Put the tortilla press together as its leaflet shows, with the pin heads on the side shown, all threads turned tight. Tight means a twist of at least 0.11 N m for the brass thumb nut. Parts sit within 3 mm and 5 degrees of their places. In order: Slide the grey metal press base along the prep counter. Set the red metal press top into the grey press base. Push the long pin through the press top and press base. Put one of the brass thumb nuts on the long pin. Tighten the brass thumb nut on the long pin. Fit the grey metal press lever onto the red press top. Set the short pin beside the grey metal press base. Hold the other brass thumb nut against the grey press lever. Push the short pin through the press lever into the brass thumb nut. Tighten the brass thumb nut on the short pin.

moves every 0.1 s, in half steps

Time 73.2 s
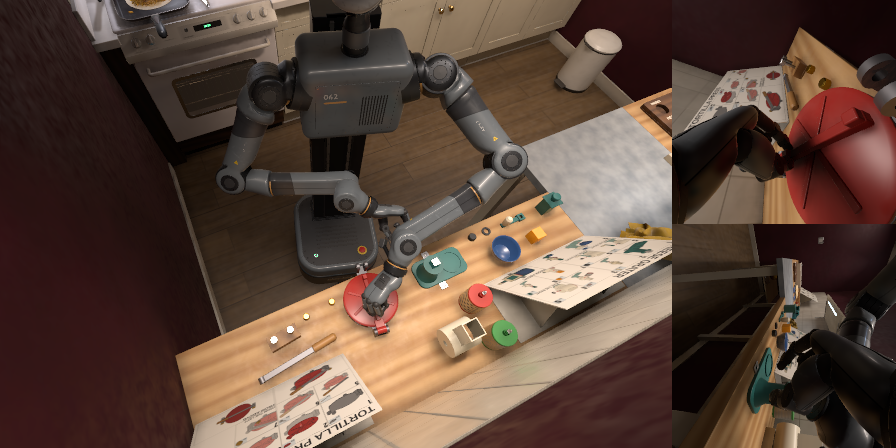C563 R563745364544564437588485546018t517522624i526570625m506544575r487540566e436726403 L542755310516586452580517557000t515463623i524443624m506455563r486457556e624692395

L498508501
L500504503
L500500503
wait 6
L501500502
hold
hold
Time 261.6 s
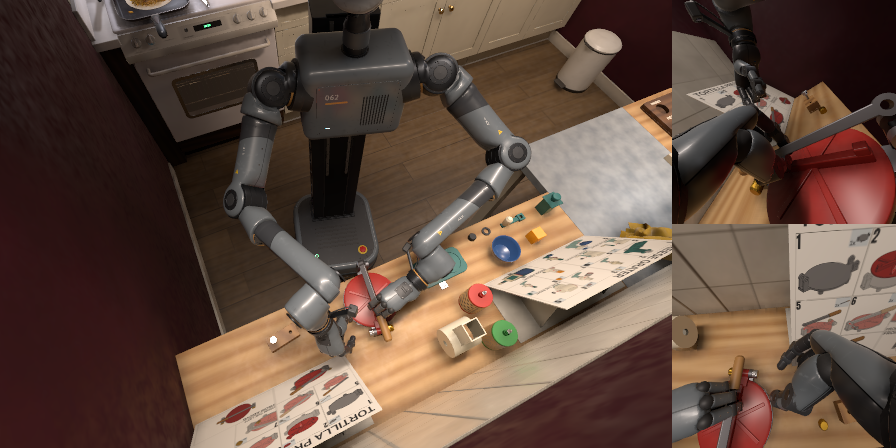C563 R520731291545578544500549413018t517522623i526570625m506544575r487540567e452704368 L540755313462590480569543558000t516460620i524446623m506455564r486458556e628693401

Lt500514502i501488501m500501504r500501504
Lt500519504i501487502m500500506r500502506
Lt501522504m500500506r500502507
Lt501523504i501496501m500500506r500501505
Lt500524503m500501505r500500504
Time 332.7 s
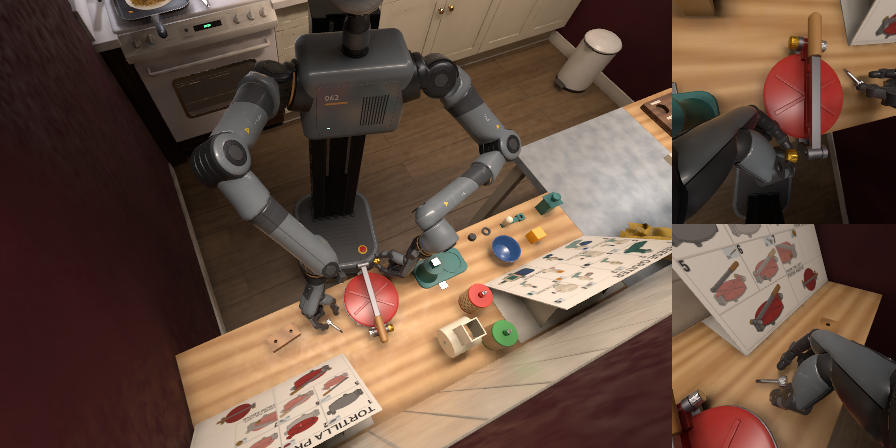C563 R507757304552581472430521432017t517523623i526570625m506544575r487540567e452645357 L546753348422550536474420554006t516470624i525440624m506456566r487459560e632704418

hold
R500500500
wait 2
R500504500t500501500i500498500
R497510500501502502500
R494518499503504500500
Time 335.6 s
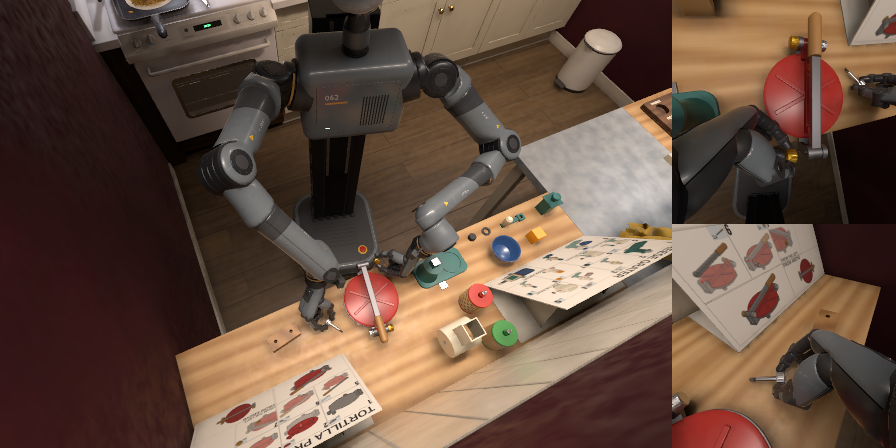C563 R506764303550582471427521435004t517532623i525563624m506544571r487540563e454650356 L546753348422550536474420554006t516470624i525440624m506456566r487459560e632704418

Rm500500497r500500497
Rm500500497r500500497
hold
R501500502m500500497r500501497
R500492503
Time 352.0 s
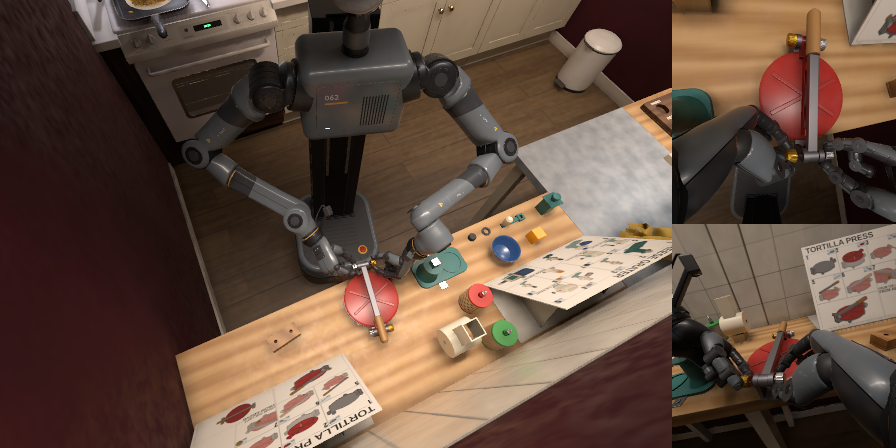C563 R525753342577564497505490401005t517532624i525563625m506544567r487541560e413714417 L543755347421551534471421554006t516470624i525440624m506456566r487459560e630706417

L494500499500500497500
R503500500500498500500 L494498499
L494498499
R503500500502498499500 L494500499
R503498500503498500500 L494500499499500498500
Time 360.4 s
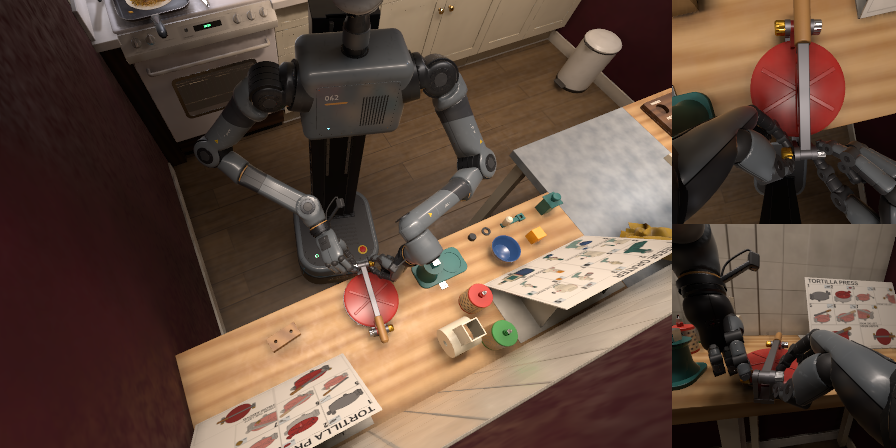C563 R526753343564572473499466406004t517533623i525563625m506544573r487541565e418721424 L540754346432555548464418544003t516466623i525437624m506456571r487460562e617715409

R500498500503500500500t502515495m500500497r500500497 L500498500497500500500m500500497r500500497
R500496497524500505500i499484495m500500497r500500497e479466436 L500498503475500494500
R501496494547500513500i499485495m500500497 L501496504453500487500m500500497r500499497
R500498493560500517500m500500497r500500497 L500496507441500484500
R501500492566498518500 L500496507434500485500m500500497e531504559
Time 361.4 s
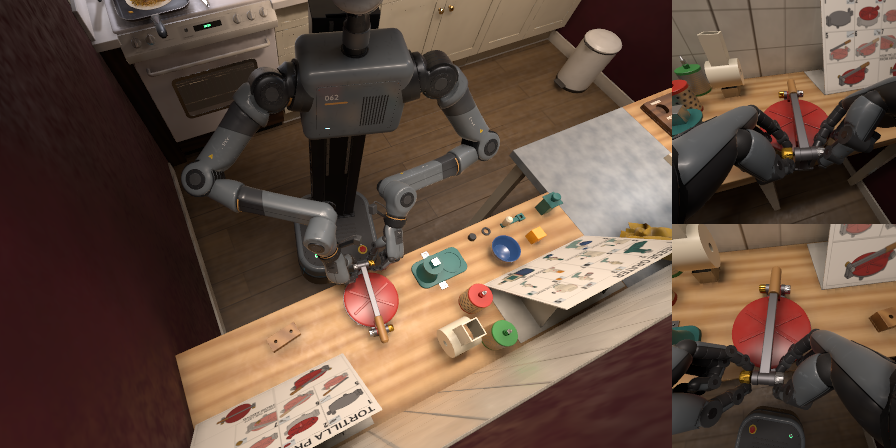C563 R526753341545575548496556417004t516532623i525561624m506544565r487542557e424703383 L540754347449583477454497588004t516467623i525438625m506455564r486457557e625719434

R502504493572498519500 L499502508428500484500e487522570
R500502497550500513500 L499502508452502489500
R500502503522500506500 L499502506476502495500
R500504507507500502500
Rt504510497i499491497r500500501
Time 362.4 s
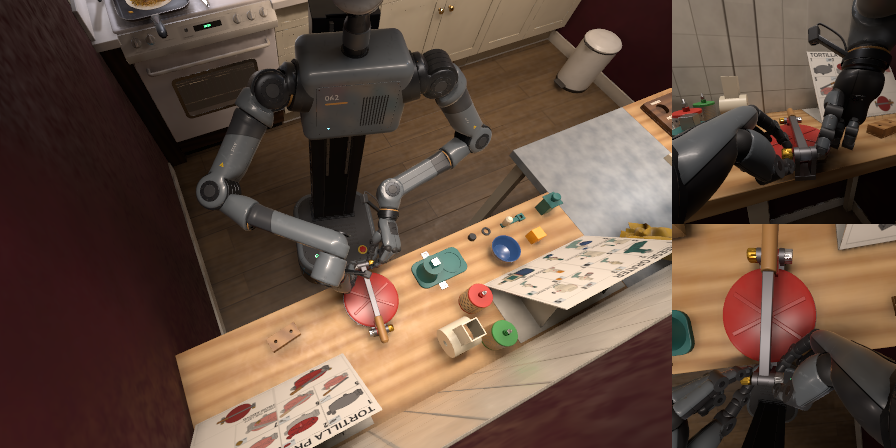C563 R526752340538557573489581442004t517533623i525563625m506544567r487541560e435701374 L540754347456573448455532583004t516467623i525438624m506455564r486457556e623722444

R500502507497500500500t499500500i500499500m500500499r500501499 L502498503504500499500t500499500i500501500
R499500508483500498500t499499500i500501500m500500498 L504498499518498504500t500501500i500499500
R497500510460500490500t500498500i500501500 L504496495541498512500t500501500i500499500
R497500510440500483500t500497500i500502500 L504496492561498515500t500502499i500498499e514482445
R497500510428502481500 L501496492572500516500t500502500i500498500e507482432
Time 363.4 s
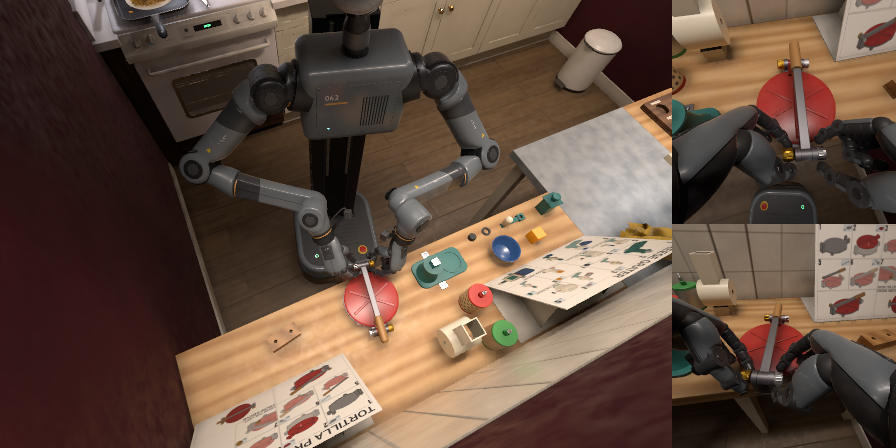C563 R526753342556583501501501400011t516527623i525567625m506544571r487541563e416712404 L540754347437574525458441569011t516473624i525434624m506456565r487458557e622716419

R500504513430500480500m500500503r500499504e556604705 L502504493569500516500t501501500i500499501m500501507r500502508
R496508511450500487500m500500502e558568659 L501502494547500513500m500500506
R496510508476502495500 L500500497522500506500r500500504
hold
L499502498502500499500
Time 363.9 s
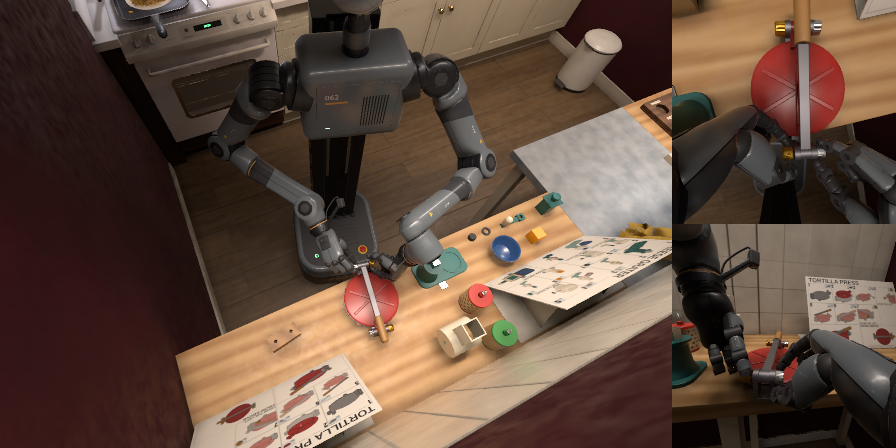C563 R526753343563573473500466406012t517526624i525567625m506544574r487540566e426727435 L540754346432555548464417544013t517474624i525433625m506457574r487460566e617715409

R498500501499500498500
Lm500500501
L501500502
hold
hold
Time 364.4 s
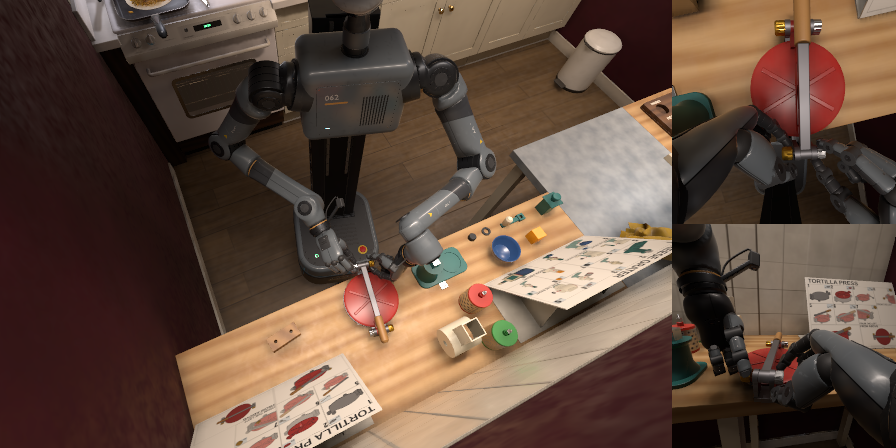C563 R526753343564572473499465406012t517526624i525567625m506544574r487540566e426727436 L540754346432555548464418544013t517474624i525433625m506457575r487460566e617715409

R500500500t500506500i500494500 Lt500495500i499507500
hold
Rt500506500i500499500 Lt500495500i500503499
Rt500506499i500500499 Lt500495500
Rt500501499i500496499 Lt500499499i499506498
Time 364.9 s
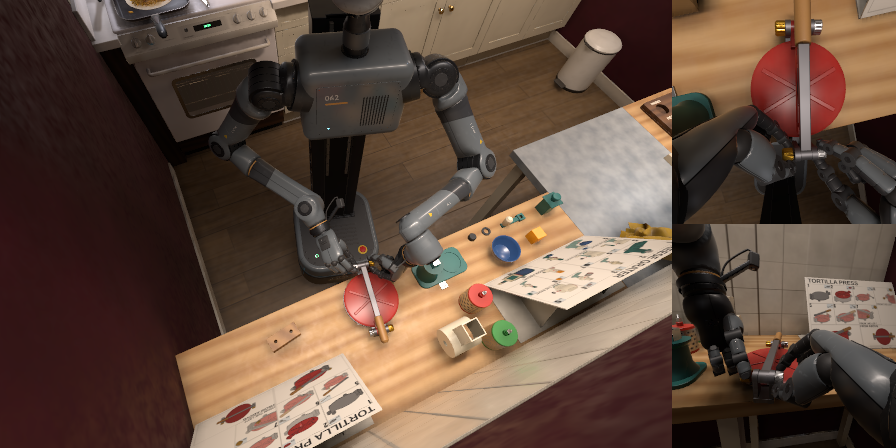C563 R526753343564572473499465406006t517532624i525565626m506544574r487540566e426727435 L540754346432555548464418544006t517469624i525437626m506457575r487460566e617715409

Rt500505498i499489497r500500499 Lt501494498i499513497m500500499r500500499
Rt501511496i499483495m500500497r500500497 Lt502488496i499518494m500500497r500500497
Rt502515495i499481493 Lt502485495i499520493
R502496499512500503500m500500497r500500497e479484458 L500496503488500497500m500500497r500500497
R501494494537500510500m500500497r500500497 L501494504461500491500t502490498i499513496m500500497r500500497
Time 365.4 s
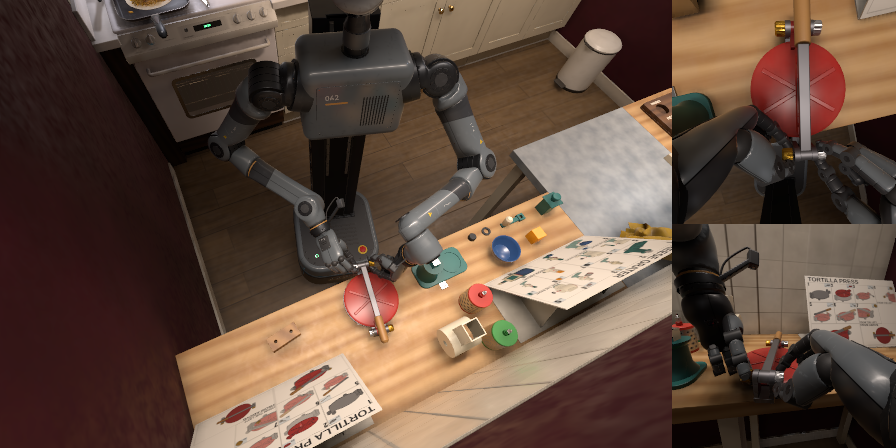C563 R526753342563573475499469405003t516533623i525563625m506544571r487540563e424726432 L540754346433557546463419546003t516467623i525438625m506457572r487460563e617715410

R501494492559500516500i499483494m500500497r500500497e458448359 L500494507439500485500t502493498i499513496m500500497r500500497
R501496494570500520500m500500497r500500497 L500494510430500483500t502491497i499515495m500500497r500500497
R502496493573498521500e502448366 L500496510427500482500t502488496i499516494m500500497r500500497e532504563
R501498492576498521500t504516495m500500497r500501497e517446372 L500498510427500482500t501486496i498517494m500500497e526508568
R501500492577498523500 L500498513424500482500i498518493m500500497r500499498e510518577
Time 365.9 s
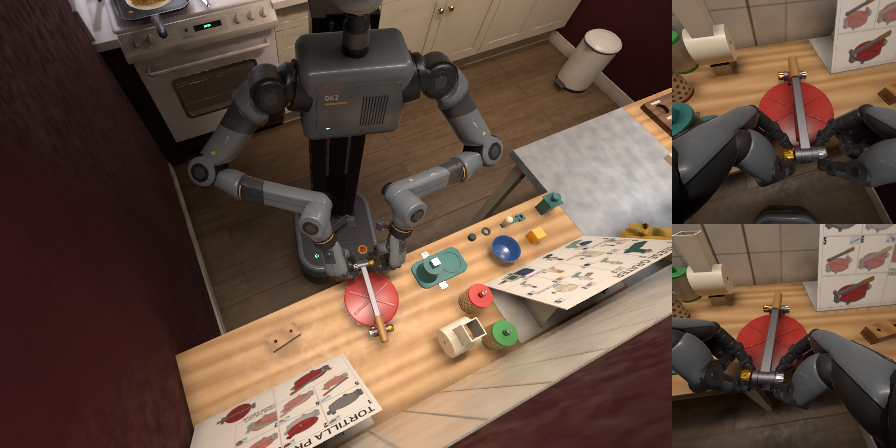C563 R526753341551582525499530405003t516533623i525562625m506544567r487541559e421713397 L540754347444583502455468583004t517468623i525439625m506456567r487460559e625716426

R501500492577500523500 L500500513422500483500e499524583
R501500492576500521500m500501498r500501499 L500502513424500482500t502485495i499517493m500499498r500499499e490526580
R501502492572500519500 L500504513428500481500e485524571
R501500494550498513500 L498504511449502488500r500499499
R501500502525498506500 L499502508474502495500
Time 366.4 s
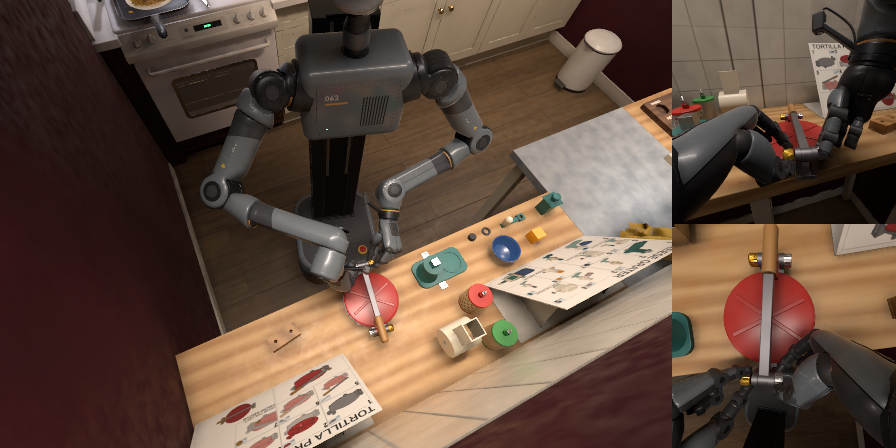C563 R526753340539561569490578438005t516532623i525562625m506545564r487542557e436707377 L540754347456576453454526585005t516469623i525440625m506455564r487458557e623722443

hold
R500500507503500500500t504511497i499488496 L499500506
R500502507t503506499i499492498m500500501r500500501
Rm500499503r500500503 L501500504
Rt503505499i499492498r500499503 Lt502487497i499515495
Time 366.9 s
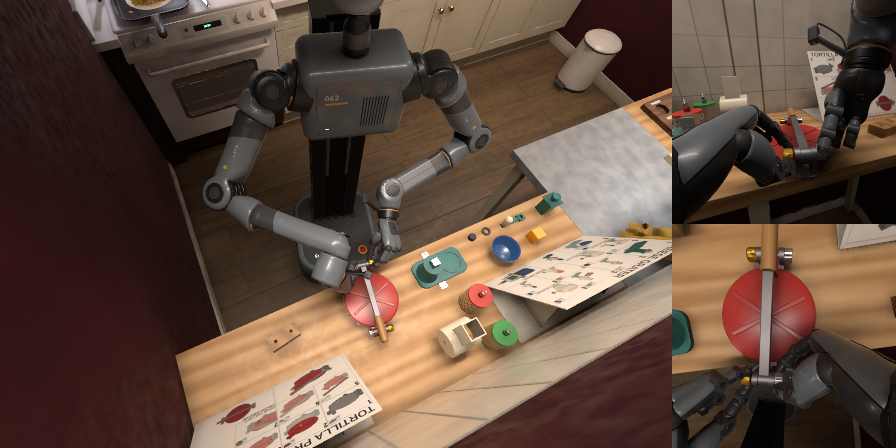C563 R526752340538557573489581443004t516533623i525564625m506545565r487542558e437707376 L540754347456573448455532583004t516468623i525439625m506455564r486458556e623723444

R500502507499500498500t501502499i500497499m500500501r500499500 L501500504503500500500t501495499i500506498
R500502507493500498500t499500500i500500499m500501498r500500498 L501498504507500502500t500501500i500499500
R499502508472502493500t499499500i500501500 L503496500526500508500
R498502511448502487500t500498500i500501500 L504496495551498512500t500502500i500499500e512486456
R498500511432500483500t500498500i500502500m500500499 L504496492566498515500t500502500e507486440
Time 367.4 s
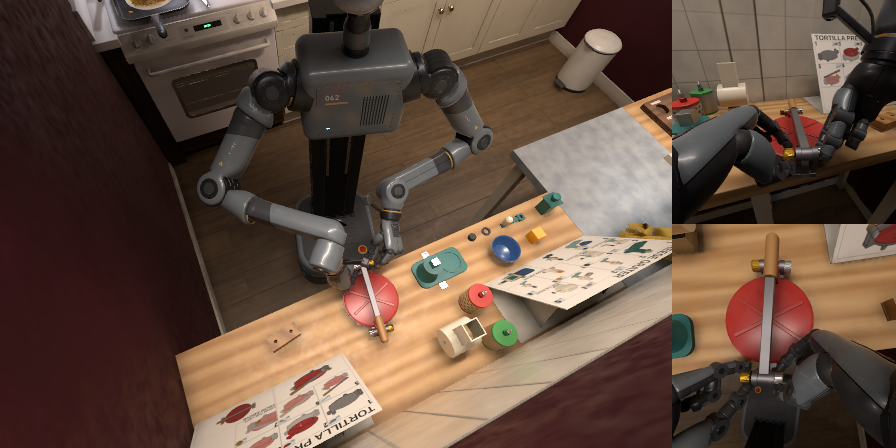C563 R525753341541569560492568427007t516531624i525566625m506545565r487542558e430708382 L540754347452580463453512587008t516470623i525437626m506455564r486458556e624721440

R497498510427500479500t500496500i500504500e434508569 L501496492573500518500t500504500i500497500e500486433
R500498510426500478500e441512579 L501498492576502518500
R501498512426500478500t500497500i500501500m500499503r500499502 L501500492576502518500t500501500i500496499m500500502r500501502
R502500513424500479500t501498500i500498500m500499506r500499505e477552620 L501502492576500518500i500498499m500501506r500501505
R501502514423498477500m500499507r500499505e508580661 L502502493576500518500t501500500m500500506r500501505
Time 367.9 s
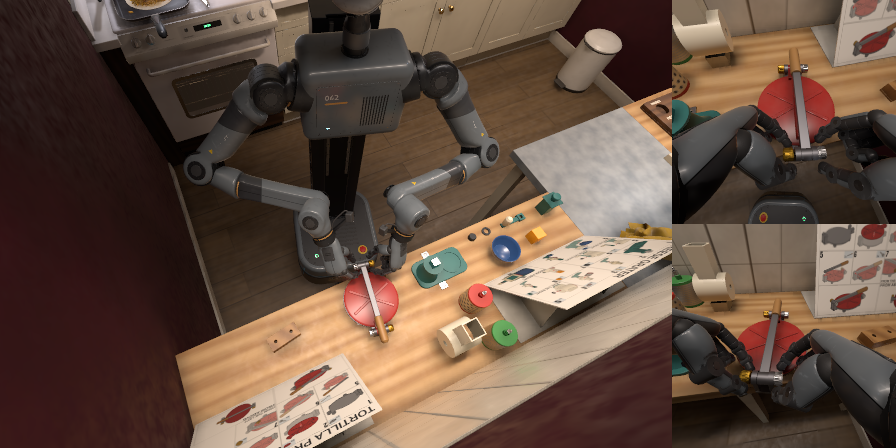C563 R525753342554584506500507400012t516527624i525568625m506544567r487541560e418714404 L540754347438576519457447573012t516473623i525433625m506456566r487459559e622717421

R501502514425498476500t501499500m500500506r500500506e550594705 L502502493576500518500m500500506r500501506
R497506512437500482500m500500504r500500504e577578697 L502502493564500515500i500501500m500500505r500501505
R496510508466502491500m500500503r500500503e560540620 L502500496535500507500m500500504r500501504
L502502499511500502500r500500502
Lm500500501
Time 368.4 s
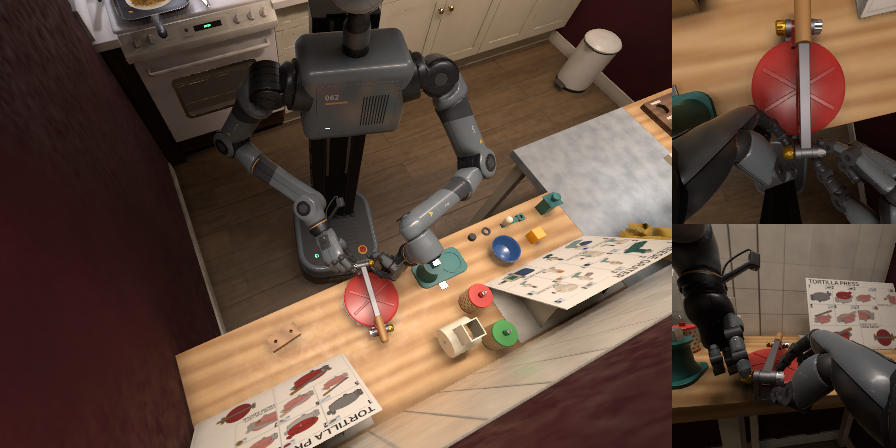C563 R526753343564572473500465406012t517526624i525567625m506544574r487541566e429728439 L541753347432555549464417543012t517473623i525433625m506456574r487460566e617715409

hold
hold
Rt500502500i500496500 Li500501500r500500501
R500500500498500501500t500505500i499493500 Lt500496500i500505500
Rt500505500i500498499
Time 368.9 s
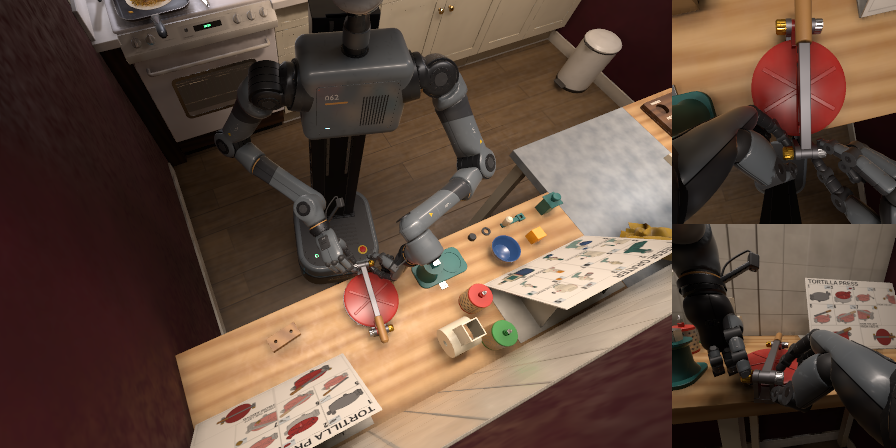C563 R526753343564572473500465406009t517528624i525565626m506544575r487541566e429729439 L541754347432555548464417543011t517473623i525434625m506456574r487460567e616715409

Rt500505500i500499499 Li500499500
R500500503t500504500 Lt500497501i500499500
Rt500505500 Lt500497501
Rt501503499i500495499 Lt500496500
Rt501508497i499488497m500500498r500500498 Lt500494500
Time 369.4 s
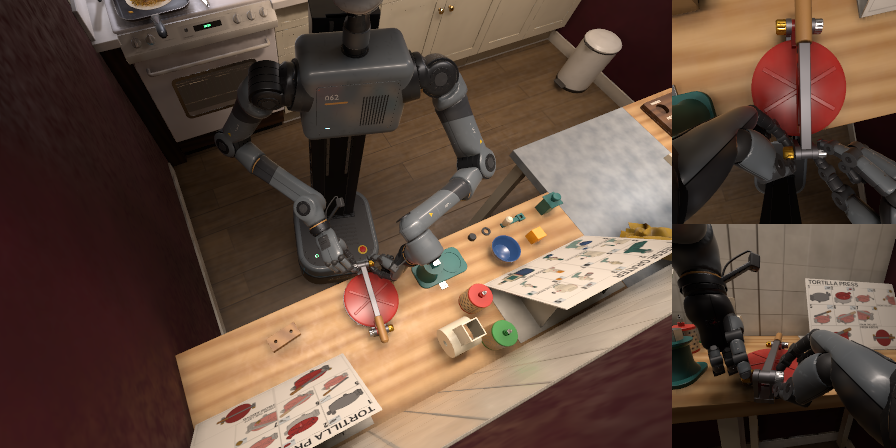C563 R526753343564572473500465406005t517533624i525565625m506544575r487541566e429729440 L541754347432555548464417543006t517467624i525434625m506456574r487460567e617715409

Rt502513495i499483494m500500497r500500497 Lt500496500
Rt502514495m500500497 Lt500495498i499507498r500500499
Rt502514495i499484494m500500497r500500497 Lt501489496i499513496m500500497r500500497
Rm500500497r500500497 Lt502484494i499517494
R500500500503500500500m500500497 L500500500497500500500m500500497r500500497
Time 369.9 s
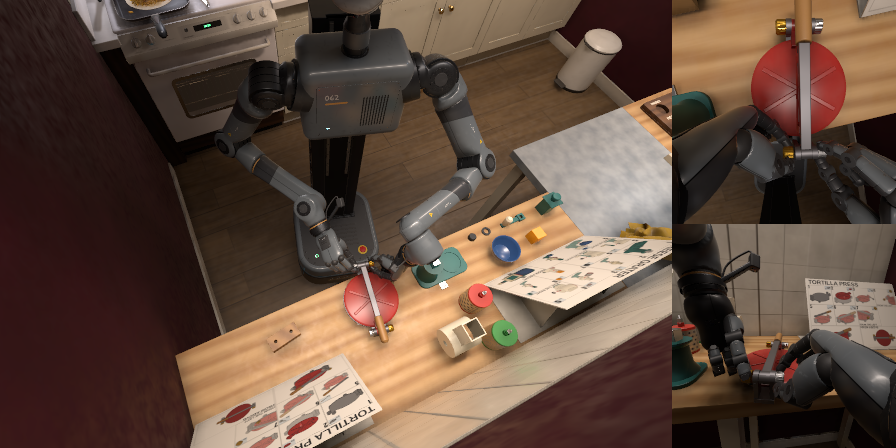C563 R526753343564572473500465406003t516534623i525563625m506544570r487541562e429729440 L540754347432555548464417543003t516465624i525436625m506456573r487460565e616715409

R499496496524500505500m500500497r500500497 L501498502475500494500t502489496i499512496m500500497r500500497
R501496492552502513500 L501496504448500487500t502494498i499507498m500500497r500500497
R500498490573500521500i499485495m500500497r500501497 L499496508428500481500m500500497r500500497
R500498490580498523500 L500496510420500480500t502491498i499508498m500500497r500500497e538504571
R501500492581498525500e530478376 L500498510421500481500t502488496i499510497m500500497e528508574
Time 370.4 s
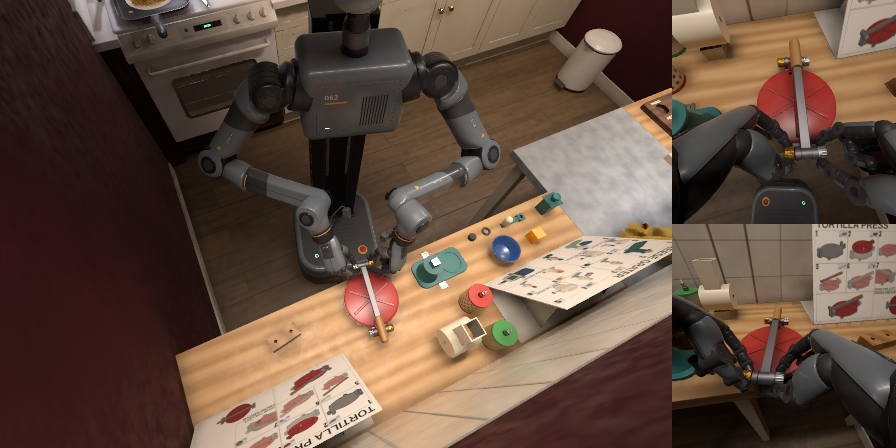C563 R526753342557582503500504400004t516533623i525562624m506544566r487541558e423721411 L540754347439576521457445572004t517466624i525436625m506456568r487460561e623716421

R501500492580498523500t503516495m500501498r500501499 L497500510422500483500t502486496i499511497m500500497r500499497e513518578
R501502492578498521500 L498500511422500483500t502485495i499512496m500500497e501524582
R501504492577500523500 L498500511424500482500t503483494i499514495m500499498e493526580
R501504492574500522500 L499502508426500481500r500499499e485524574
R501502494560498517500 L497504510439502485500
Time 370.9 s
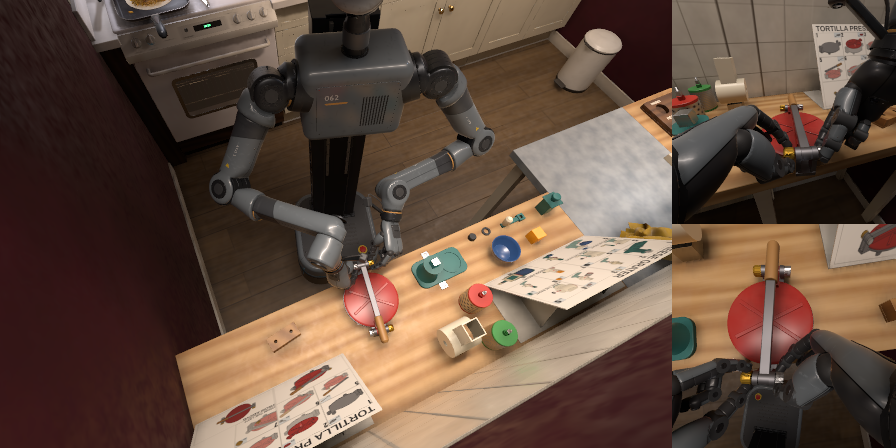C563 R526753341542568560492568428004t516533623i525562624m506545564r486542557e438717386 L540754347453580464453512588003t516466623i525437625m506455564r487459557e623722441

R500502500532498509500 L498502507468502494500r500499499
hold
Rt504510497i499491497
Rt504506499i500494498m500500502r500500502 L500498503
Rt502503499i500496499m500500501r500500501 Lt501491498i499508498
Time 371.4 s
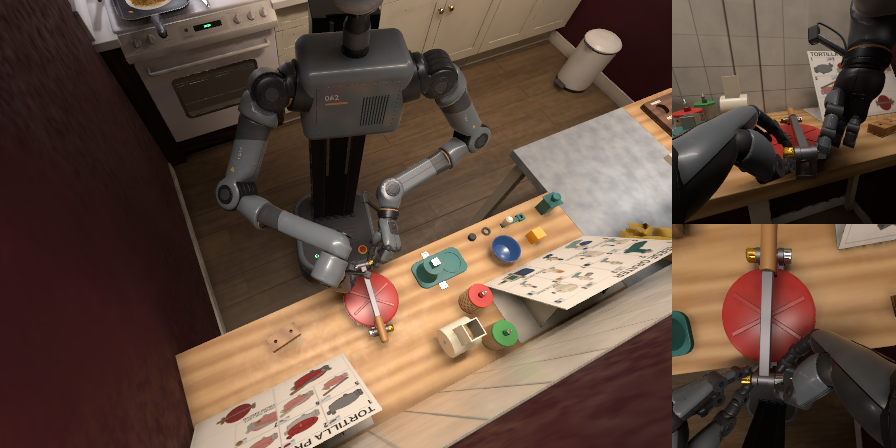C563 R526752340538557573488581442004t516533623i525563625m506545564r487542557e442716382 L540754347456573448455532583003t516466623i525437624m506455564r486457556e622723445

R500502507497500500500t500501500i500499500m500500499r500500499 L500498503503500500500t500499500i500501500
R499500508482500496500t499500500i500501500m500500499r500500499 L502496499518500504500t500501500i500499500
R498500511457500489500t499499500i500501500 L504494495543498511500t500502500i500499500e511488464
R498498511438500484500t499498500i500502500 L504496492562498516500t500502500i500498500
R498498511428498481500t500497500i500502500 L503496490570500517500t500502500i500498500e503488438
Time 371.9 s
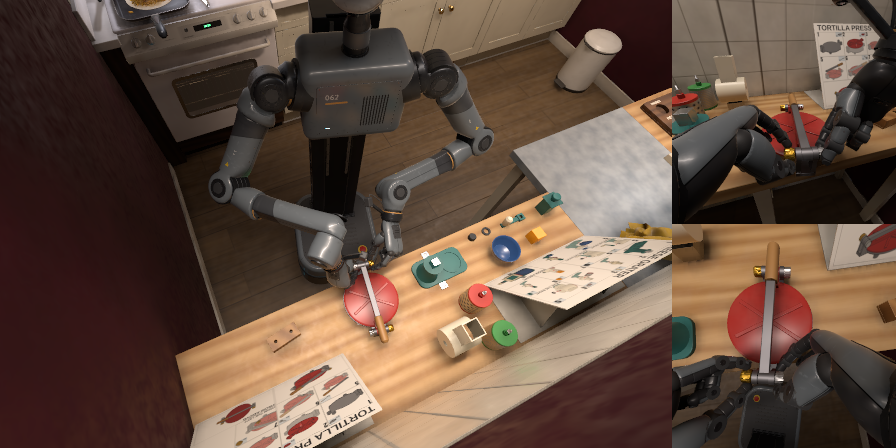C563 R525753341542572554493562422007t515531623i525565625m506545564r486542557e434718390 L541754347451581469453505588008t516469624i525435625m506455564r486457556e624721439

R498498511427498479500i500502500 L501498492576502518500t501503500e499486428
R498500511423500477500t501497500i500501500m500499503r500499502 L501500492580500520500t501502499i500500499
R498500511418500477500i500499500m500499505r500499504 L501500492583500521500i500501500
R501500514416500475500t501498500i500499500m500500506r500499505e500546664 L501502492584502519500t500503500m500501505r500501505
R500500513418500477500m500500506r500499506e539552686 L501502492582502519500i500500501m500500506
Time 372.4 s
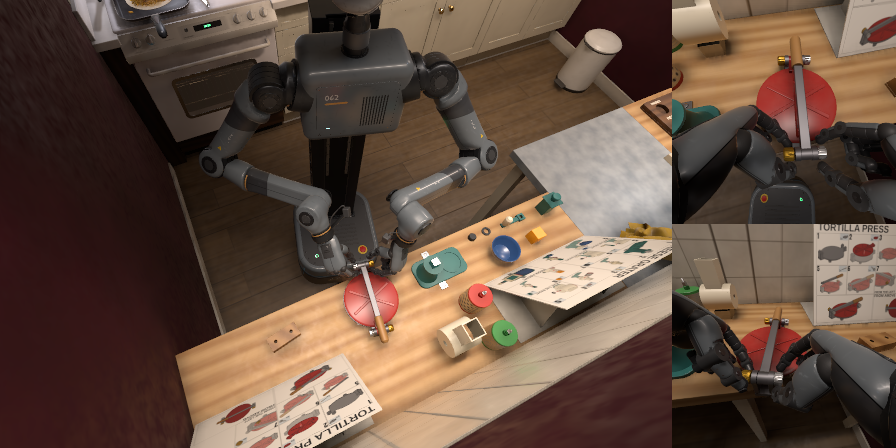C563 R525753342558582497501495400011t516527623i525566625m506544569r487541561e424725421 L540754347436571529459437566011t517472623i525434625m506455565r487458557e620717418

R498504511431500481500t501499500m500500505r500499505e557538664 L502502493566500515500i500499500m500500506r500501505
R501508512463500490500m500500504r500499504e542518593 L502502496536500508500m500500505r500501505
Rr500500502e519508536 Lm500501504
hold
hold
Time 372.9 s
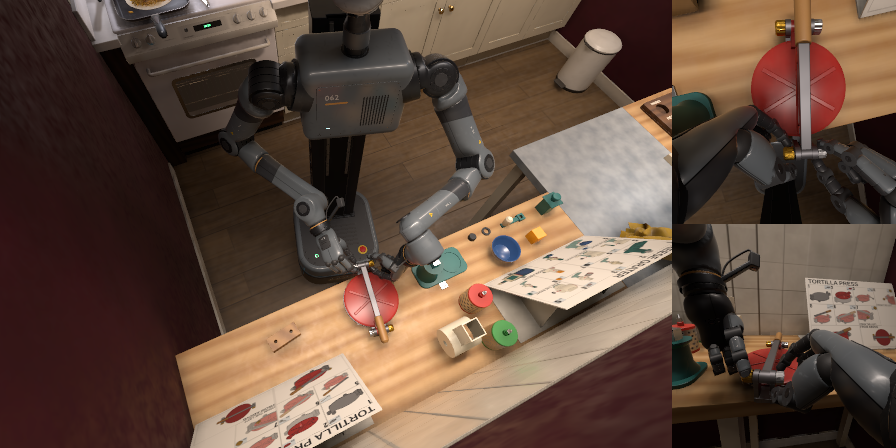C563 R526753343564572473499465406012t517526623i525567625m506544574r487540566e432730442 L541754346432555549464417543013t516474624i525433625m506456573r487459565e616716410

Lm500500501r500500501
Rt500504500 Lt501495500i500504500m500500502r500500502
Rt500505500 Li500505500
Lt500495500
Rt500504500 Lt500496500i500499500
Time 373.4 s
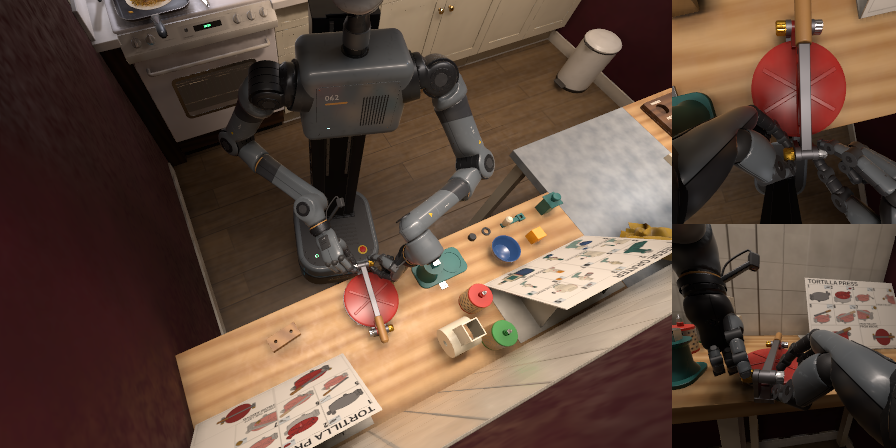C563 R526753343564572473499465406008t517531623i525567625m506544574r487540566e432730442 L541754346432555548464417544006t517469624i525436625m506456575r487459567e616716410

Rt500504500 Lt500496500i500499500
Rt500504500 Lt500499500i500502500
Rt500504500 Lt500496499i499509498m500500499r500500499
Rt501503499i500494499 Lt501491497i499514496m500500497r500500497
Rt501508497i499488497m500500497r500500497 Lt502485495i499517494
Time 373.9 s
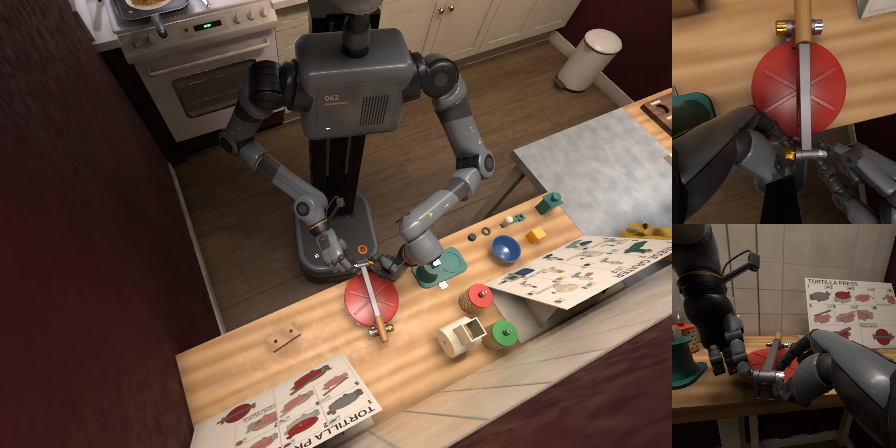C563 R526753343564572473499465406004t517534624i525566625m506544574r487540566e432730442 L541754346432555548464417544004t516467623i525437625m506456573r487459565e616716410

Rt502514495i499484495 Lm500500497r500500497
R500498497511500502500m500500497r500500497 L500498503489500498500t502485495i499517494m500500497r500500497
R501494492540500510500t502515495i499485495m500500497r500500497 L499496506460500490500m500500497r500500497
R502496489566500518500m500500497r500500497 L499496508434500482500m500500497r500500497
R500500490580500523500i499487496m500500497r500500497e488472350 L499496508420500480500m500500497r500500497e543500571
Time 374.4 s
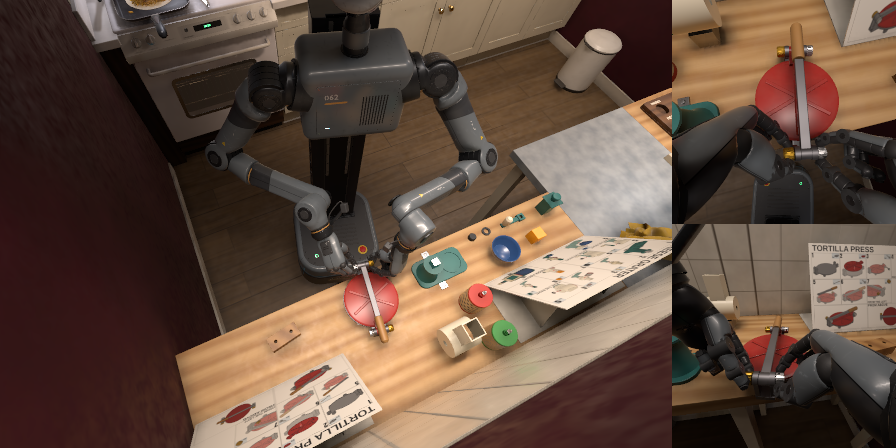C563 R526753342560580492500491400003t515533623i525562624m506544569r487540561e425726425 L540754347437571531459435563003t516466623i525438625m506456569r487459561e620717416

R500500490585498524500m500500497r500500497e524482365 L500496510416500481500
R503502490584498525500 L500498513418500481500m500500497r500499498
R503502490581498525500t503517495m500500497r500501498 L498500511421500481500
R500504490577498523500 L498502511424500482500e497522580
R498504491576498521500 L498504511427500482500m500499498r500499499e492520573
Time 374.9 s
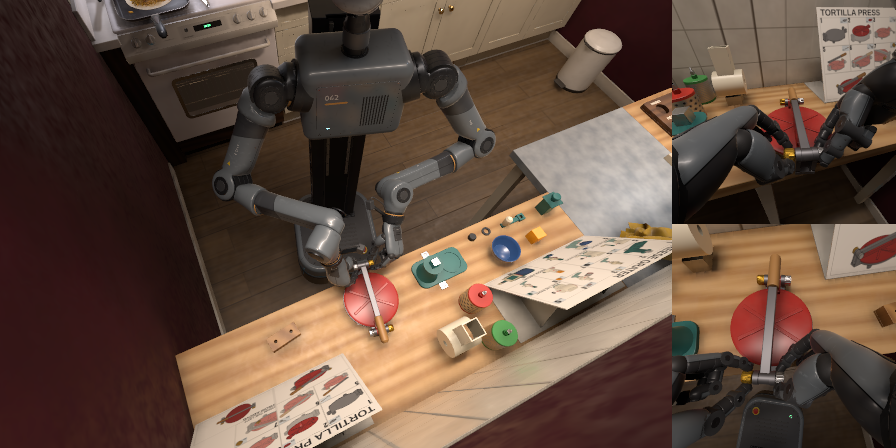C563 R526753341544573552495560420003t516533624i525563624m506544565r487541558e436722394 L540754347451582472453502588003t516467623i525439625m506456565r487458558e624721437

R500504493567500520500m500501498r500501499 L498504511432502483500e487518562
R500502497540500513500 L497504510460502490500
L498502507486502498500
R498502507503500500500t504513496i499490497r500501500
Rt504507498i500495499m500499502r500500501
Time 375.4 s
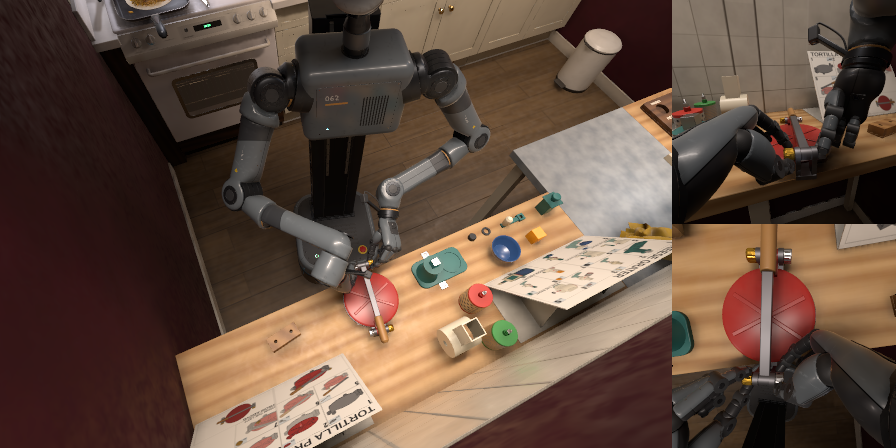C563 R526752340539557572488581443004t515534624i525564625m506545563r486543557e445719384 L540754347456573448455532583004t516467623i525438625m506455564r486458557e622723445

Rt503505499i500496499 Lt502489497i499511496
R499502506497498500500t500502500i500499500m500501500 L500500503503500500500t501497499i500503499
R499502506490498497500t499500500i500500499m500501499r500500499 L501498502511500502500t500501500i500499500
R499502508466500491500t499499500i500501500 L504494495534500509500t500502500
R498500511442500486500t499498500i500501500m500500499 L504494492556498515500t500502500i500499500e512484449
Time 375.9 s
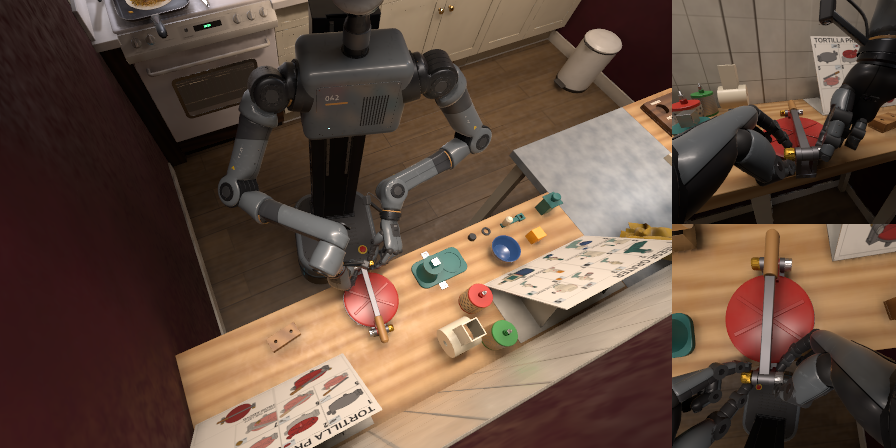C563 R526753341540564566491574433007t515532624i525565625m506545564r487542557e442720387 L540754347454577457454520586007t516469623i525436625m506455564r486458557e623723443

R497498512430500483500t500498499i500502500 L501496492569500516500t500502500i500498500e505486436
R497498510427500479500t500496500i500503500 L501498492575500517500t500505500i500496500m500501502r500501502
R498500511423500477500t500496500m500499501r500500501 L501500492579500519500i500498500m500500506r500501505
R498500511418500477500t501496500i500501500m500499505r500499504 L501500492583500521500t501503500m500502507r500501505
R498500514415500476500i500499500m500498507r500498506 L503502490584500519500m500501507r500501506
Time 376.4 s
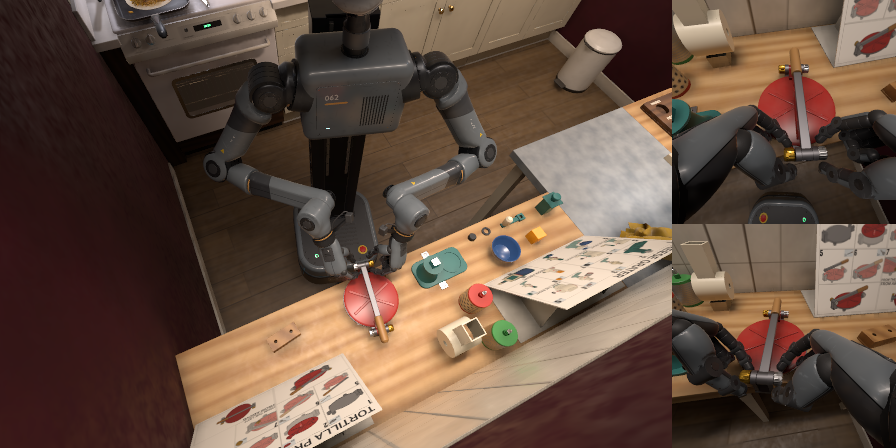C563 R525753342555583506500507400013t516527624i525568625m506544566r487541559e426724413 L540754347438576519457447573013t516474623i525433625m506457570r487459562e622719424

R498500514418500477500i500498500m500499507r500498506 L501502492582502519500m500500505r500501505
R500504513427500479500t501499500m500500506r500499505 L501502492573500518500
R501508512456498488500m500501504r500500504 L502500496546500511500m500499502r500500502e479488456
R502506509484498495500m500501503
R501502502 L502502499503500500500
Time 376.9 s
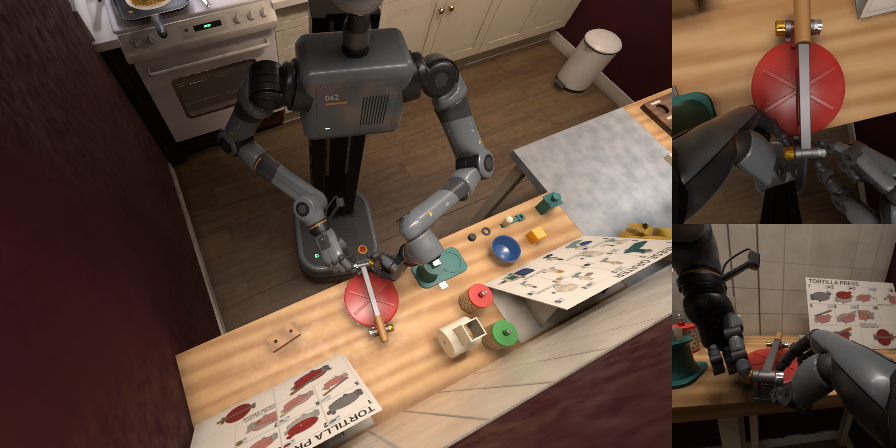C563 R526753343564572473500466406013t517526624i525567625m506544574r487540566e431729441 L541753347432555548464417544013t517474623i525433625m506456574r487460566e616716410

Rm500500501
hold
Rt500503500i500497500 Lt500497500i500505499
Rt500505500i499495500 Lt500495500i499507499
Rt500505500i500499500
